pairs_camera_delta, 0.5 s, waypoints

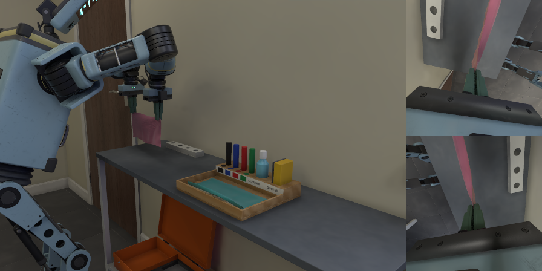R -185 -75 1443, -1 97 25, 77 -15 62, 3. L -325 -116 1616, 3 98 21, -77 16 -62, 3. Base. Camera 452, 0 -97 -23

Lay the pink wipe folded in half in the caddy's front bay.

R: position x=+99 y=+29 z=-118 rotation rx=-0.1 ry=-0.1 rz=+0.0 grip=+2 | L: position x=+101 y=+28 z=-119 rotation rx=+0.0 ry=+0.0 rz=+0.0 grip=+2 | base forward=+0 left=+0 turn_left=+0.0
